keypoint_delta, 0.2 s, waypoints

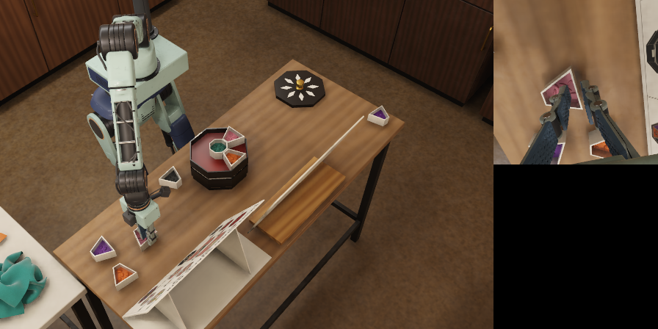R -280 1427 862, 0 100 2, 76 1 -65, 20. Base. Camera 1479, 1 78 62, 100 -1 0

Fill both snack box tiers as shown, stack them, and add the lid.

R500504499515501488484501514
